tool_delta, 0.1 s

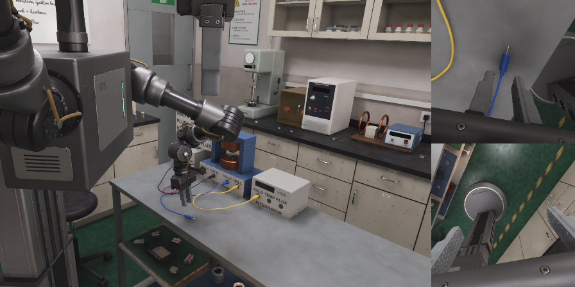R -3 52 418, 0 100 0, -1 0 -100, 110. L -89 635 1110, 15 98 -9, -49 0 -87, 24. Base. Camera 709, 1 32 95, 100 -4 0

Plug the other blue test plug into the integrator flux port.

R500500500 L499500512500500500500 B500500500
